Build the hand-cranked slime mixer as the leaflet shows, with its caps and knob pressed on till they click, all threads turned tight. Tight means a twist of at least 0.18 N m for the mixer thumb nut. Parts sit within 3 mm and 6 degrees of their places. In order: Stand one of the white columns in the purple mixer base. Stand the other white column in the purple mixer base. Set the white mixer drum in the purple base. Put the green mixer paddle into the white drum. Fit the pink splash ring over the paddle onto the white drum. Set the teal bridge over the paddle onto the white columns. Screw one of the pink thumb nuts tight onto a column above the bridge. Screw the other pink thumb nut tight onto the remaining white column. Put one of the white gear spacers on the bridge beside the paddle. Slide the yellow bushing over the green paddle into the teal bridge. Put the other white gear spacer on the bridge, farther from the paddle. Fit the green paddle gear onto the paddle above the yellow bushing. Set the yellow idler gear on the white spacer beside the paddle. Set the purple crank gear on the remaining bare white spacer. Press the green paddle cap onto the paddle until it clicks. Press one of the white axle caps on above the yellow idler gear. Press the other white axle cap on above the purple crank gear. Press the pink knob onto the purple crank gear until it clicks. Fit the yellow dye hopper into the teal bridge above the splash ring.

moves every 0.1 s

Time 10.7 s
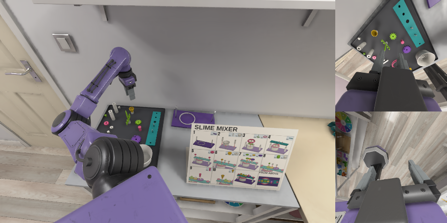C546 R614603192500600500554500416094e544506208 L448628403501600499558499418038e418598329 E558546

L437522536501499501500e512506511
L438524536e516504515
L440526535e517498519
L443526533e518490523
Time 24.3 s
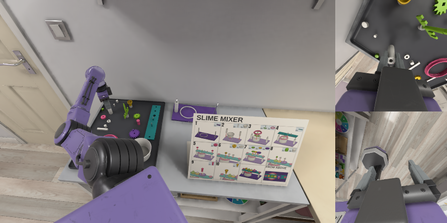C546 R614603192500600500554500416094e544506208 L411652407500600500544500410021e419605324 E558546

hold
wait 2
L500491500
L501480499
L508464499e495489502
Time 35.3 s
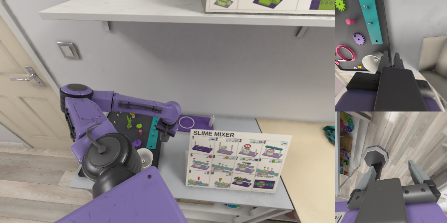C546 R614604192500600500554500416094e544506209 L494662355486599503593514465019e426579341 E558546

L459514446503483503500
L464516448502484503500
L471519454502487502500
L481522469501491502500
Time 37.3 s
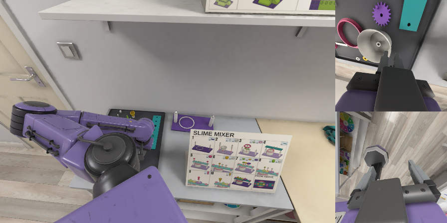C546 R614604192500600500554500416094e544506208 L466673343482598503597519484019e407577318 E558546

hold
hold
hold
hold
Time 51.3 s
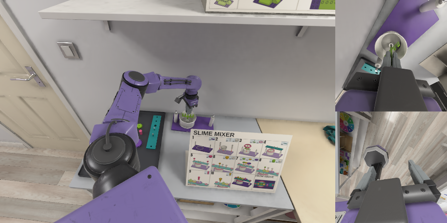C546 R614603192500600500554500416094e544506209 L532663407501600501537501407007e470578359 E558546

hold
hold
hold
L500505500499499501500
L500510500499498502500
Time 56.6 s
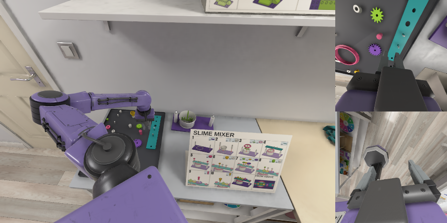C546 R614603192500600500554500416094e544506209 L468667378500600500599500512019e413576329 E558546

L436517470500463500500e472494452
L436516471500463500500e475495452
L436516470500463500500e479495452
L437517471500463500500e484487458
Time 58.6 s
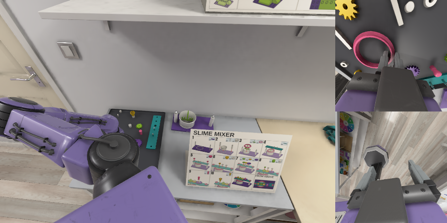C546 R614603192500600500554500416094e544506209 L430688360500600500563500578019e405569312 E558546

L500500500500500500481
hold
hold
hold
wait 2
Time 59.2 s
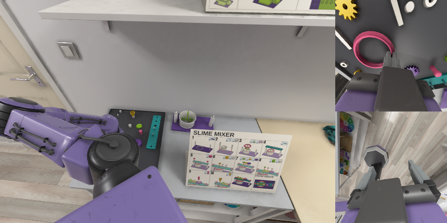C546 R614603192500600500554500416094e544506209 L430688360500600500563500578004e405569313 E558546

L501491500
L504482501500502500500
L514476504500508500500
L526476508500515500500e502494503
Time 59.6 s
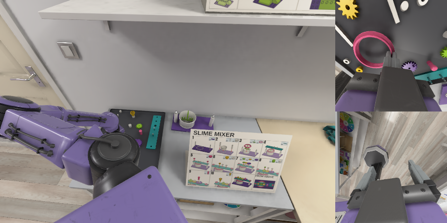C546 R614603192500600500554500416094e544506209 L433683361500600500566500575004e405566311 E558546

L536479511500520500500e505498511
L541481514500523500500e505501513
L543482514500524500500
L544483514500524500500
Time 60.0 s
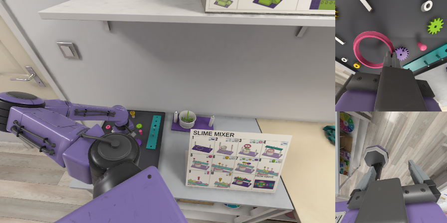C546 R614603192500600500554500416094e544506209 L444677365500600500581500558004e406566315 E558546

L544483514500524500500
L543484514500524500500
L543484514500525500500
L543485514500524500500
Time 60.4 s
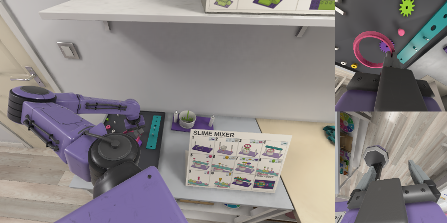C546 R614603192500600500554500416094e544506209 L460671370500600500595500530004e410567322 E558546

L543485515500524500500
L544484515500524500500
L543484514500525500500
L544484514500525500500
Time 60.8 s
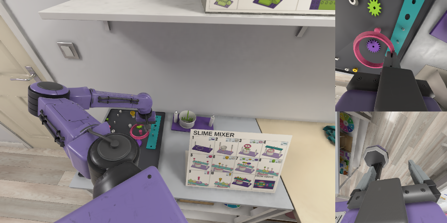C546 R614603192500600500554500416094e544506209 L474666375500600500600500502004e415570330 E558546

L543484514500524500500
L544484514500524500500
L543485514500524500500
L543485514500524500500
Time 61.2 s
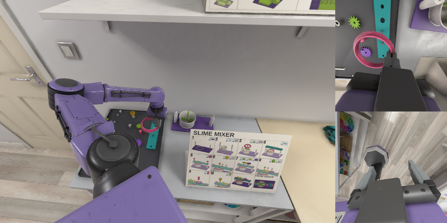C546 R614603192500600500554500416094e544506209 L487661379500600500598500478004e422572338 E558546

L543484514500524500500
L543484514501524500500
L544484514501525500500
L543484514501525500500
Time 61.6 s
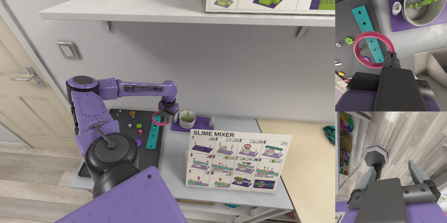C546 R614603192500600500554500416094e544506209 L503656385500600500586500449004e431575346 E558546

L543485514500525500500
L543486514500524500500
L544488514500524500500
L544489514500524500500
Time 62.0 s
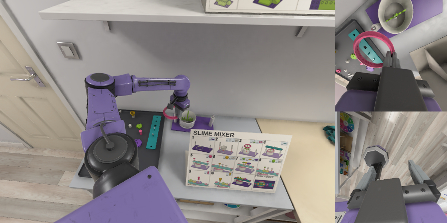C546 R614603192500600500554500416094e544506209 L517651390500600500568500427004e443576352 E558546

L543491514501524500500
L543492514501524500500
L540497514501523500500
L537502512500521499500
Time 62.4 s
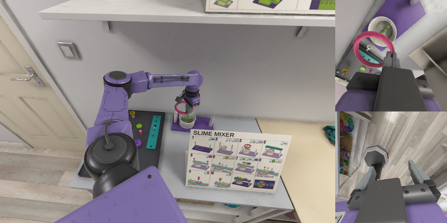C546 R614603192500600500554500416094e544506209 L531649394499600500546500411004e456577357 E558546

L525511508500514499500
L513516504
L503515501501502500500
hold
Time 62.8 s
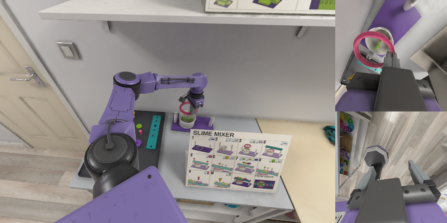C546 R614603192500600500554500416094e543506208 L536654396500600500537500407004e463578358 E558546

hold
hold
hold
L501512500
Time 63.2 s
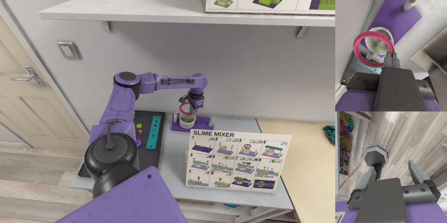C546 R614603192500600500554500416094e544506209 L536654396500600500537500407004e464578358 E558546

L500524500e506510500
L500536500
L500538501
L500534500
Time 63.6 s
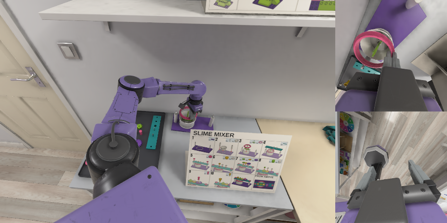C546 R614604192500600500554500416094e544506208 L536665396500600500537500407004e466582358 E558546

L500526500
L500517500
L499511500
L499507500500500500500
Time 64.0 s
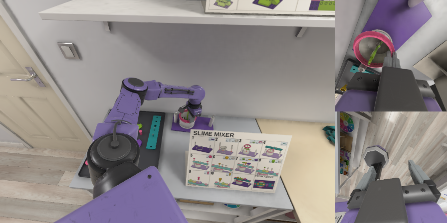C546 R614604192500600500554500416094e544506209 L536671396500600500537500407004e468584358 E558546

L500505500
hold
hold
hold
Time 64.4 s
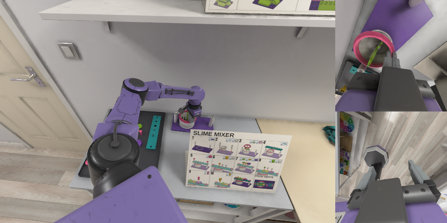C546 R614604192500600500554500416094e544506209 L536672396500600500537500407004e469585358 E558546

L500500499500500500515
hold
L500500500
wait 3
L500492500
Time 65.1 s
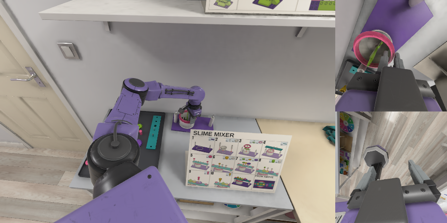C546 R614604192500600500554500416094e544506209 L536673396500600500537500407019e469585358 E558546

L500482500
L500467500
L497458499500502500540
L487455498500513500540e476489499
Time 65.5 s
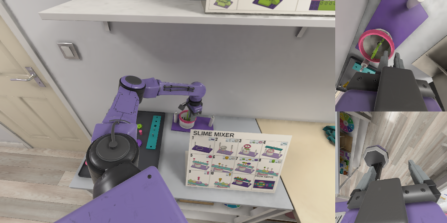C546 R614604192500600500554500416094e544506209 L536664396500600500537500407031e466582358 E558546

L474460497500526501535
L460474497500540501500
L451487496499549501500
L446498496499554500500
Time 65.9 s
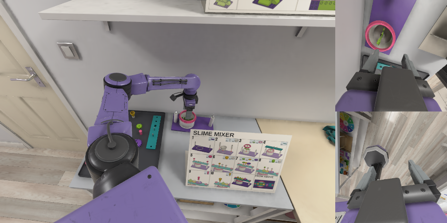C546 R614604192500600500554500416094e544506209 L528654395500600501508501400066e454578356 E558546

L445504495499556500500
L445509495500556500500
L445514495500556501500
L445522495500556501500
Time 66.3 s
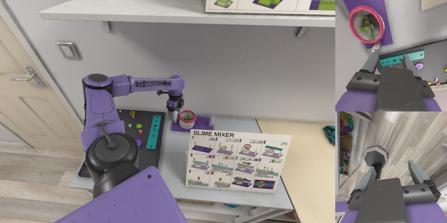C546 R614604192500600500554500416094e544506209 L507656394500600501441501420066e439576351 E558546

L445529495499556501500
L445535495499556500500
L447537495500554500500
L452539496500549500500
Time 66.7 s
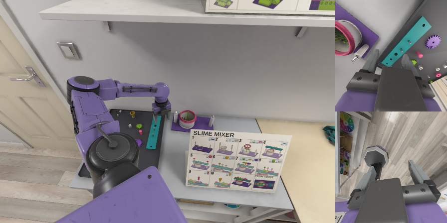C546 R614604192500600500554500416094e544506209 L490666392500600500404500471066e430575345 E558546

L459539496500542500500
L473534497500528500500
L486528499
L496517500501505500500
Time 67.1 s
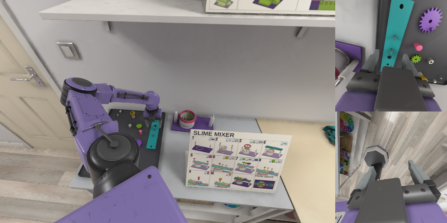C546 R614604192500600500554500416094e544506209 L479678391500600500400500508066e428575344 E558546

hold
hold
hold
L500505499
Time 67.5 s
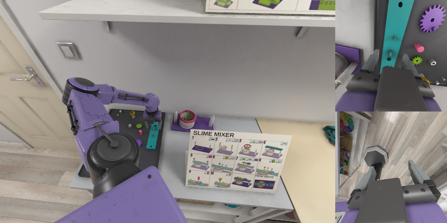C546 R614604192500600500554500416094e544506209 L478680391500600500400500509066e429575344 E558546

L500511499
L500520499
L501524500
L500523500
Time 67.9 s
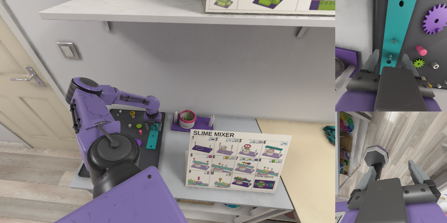C546 R614604192500600500554500416094e544506209 L479685390500600500400500509066e432577346 E558546

L500519500
hold
L500505499
hold
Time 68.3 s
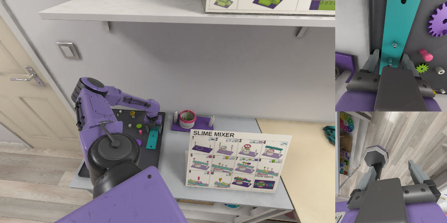C546 R614604192500600500554500416094e544506209 L479690390500600500400500509066e434578348 E558546

L500500500500500500474
hold
hold
L500500500
hold
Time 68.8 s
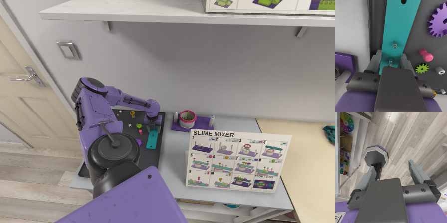C546 R614604192500600500554500416094e544506209 L479690391500600500400500509053e434578348 E558546

hold
L501491500
L503481500500498500500
L511468503500493500500
L520460504500486500500
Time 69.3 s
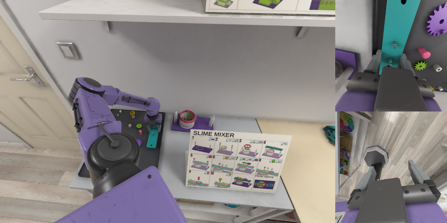C546 R614604192500600500554500416094e544506208 L479686391500600500400500507053e432577346 E558546

L529456506500481500500
L533456507500477500500
L536457508499476500500
L536458508499476500500
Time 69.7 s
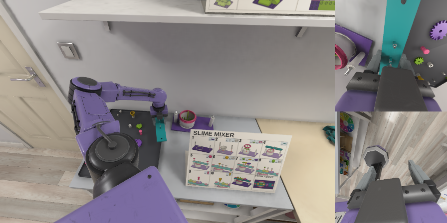C546 R614604192500600500554500416094e544506209 L489671393500600500401500483053e432576346 E558546

L536458508500476500500
L536460508500476500500
L536467508500475500500
L535476508500475500500
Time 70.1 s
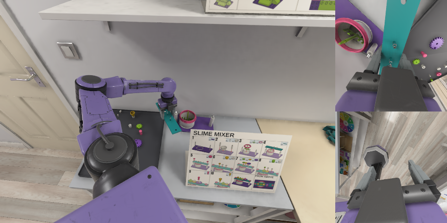C546 R614604192500600500554500416094e544506209 L501658396500600500410500456053e437576349 E558546

L535484508500476500500
L535490508500476500500
L536492508500476500500e529504511
L536494508500476500500e531506510
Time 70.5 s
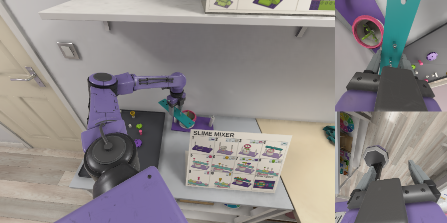C546 R614603192500600500554500416094e544506208 L513654399500600500426500433053e446576354 E558546

L535495508501476500500
L535496508501476500500
L536496508501476499500
L536496508500476499500
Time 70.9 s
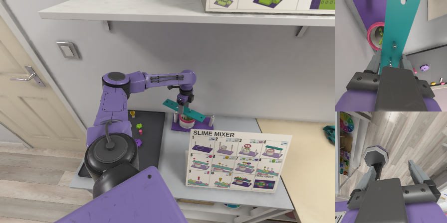C546 R614603192500600500554500416094e544506208 L525652402500600500447500415053e456578357 E558546

L536496507500476499500
L535497507500476500500
L533500507501477500500
L530505507501479500500
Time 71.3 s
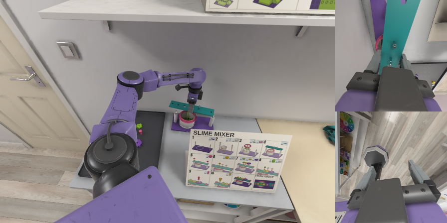C546 R614603192500600500554500416094e543506208 L536651404500600500473500404053e468578358 E558546

L521512505501485500500
L511517502
L503515500
L500508500
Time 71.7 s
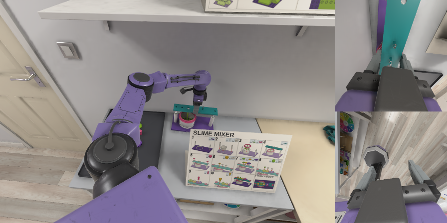C546 R614603192500600500554500416094e543506208 L541656405500600500486500401053e475580358 E558546

hold
hold
hold
L500504499
L500509499499500500500e502507499
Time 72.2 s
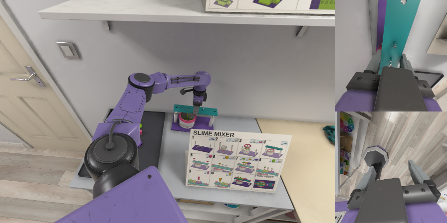C546 R614603192500600500554500416094e543506209 L542657405500600500485500401053e475580358 E558546

L500512499
L500512500
L500511500
L500510500
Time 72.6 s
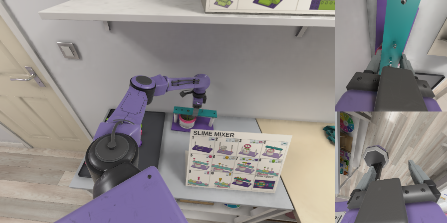C546 R614603192500600500554500416094e544506208 L542661405500600499486499401053e477582358 E558546

L500510500
L500511500
L500512500
L500513499
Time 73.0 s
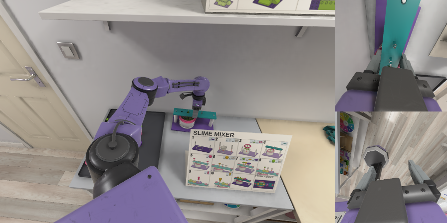C546 R614603192500600500554500416094e544506209 L542664405500600499485499401053e478584358 E558546

L500510500
L500507499
hold
L500501499
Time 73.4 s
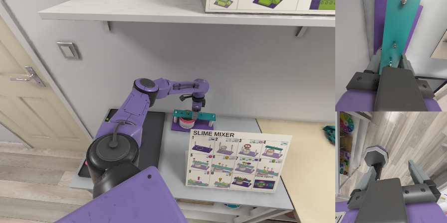C546 R614603192500600500554500416094e544506208 L542668405500600500485499401053e479585358 E558546

L500500500
hold
hold
L500500500500500500512
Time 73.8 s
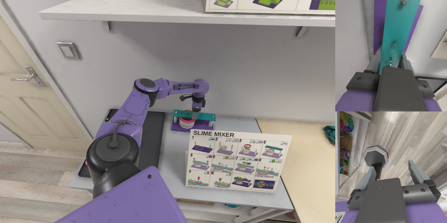C546 R614603192500600500554500416094e544506209 L542668405500600500485500401059e479585358 E558546

hold
hold
hold
L500491500
L498480500
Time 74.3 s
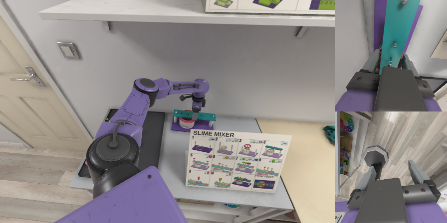C546 R614603192500600500554500416094e544506209 L542668405500600500485500401065e479585358 E558546

L490466499
L479459498500499500500
L460464497500498500500
L444475497500497500479
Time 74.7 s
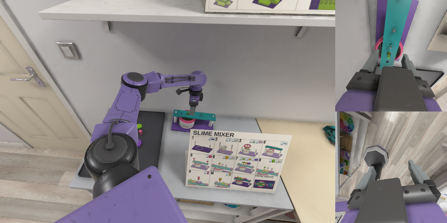C546 R614604192500600500554500416094e543506209 L534655405500600500487500401064e469579359 E558546

L432490496500496500500
L427500496499496500500
L427506495499496500500
L427508495499496501500
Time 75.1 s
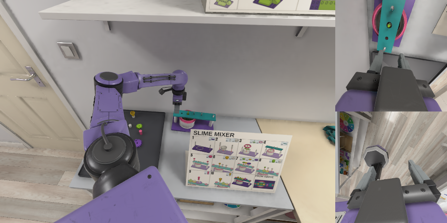C546 R614603192500600500554500416094e544506208 L514654404500600500491500400044e449577355 E558546

L428510495499496501500
L427510495500496501500
Re499500500 L427510495500496500500e456494474
L427510495500496500500
